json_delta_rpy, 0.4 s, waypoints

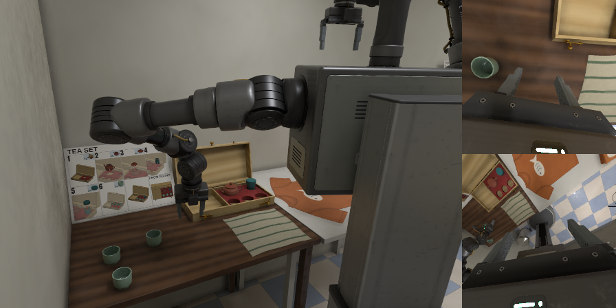R 453 -65 673, 0 0 -100, 0 -100 0, 110. L 335 453 97, 27 6 -96, 22 -98 0, 66. Base. Camera -597 385 619, 95 -7 -31, -7 -100 2

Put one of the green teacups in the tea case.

{"right": {"position": {"x": -0.2, "y": -0.4, "z": 0.1}, "rotation": {"roll": 0.0, "pitch": -0.1, "yaw": 0.0}}, "left": {"position": {"x": -128.1, "y": 97.0, "z": -3.8}, "rotation": {"roll": -1.0, "pitch": 3.2, "yaw": -0.1}}}
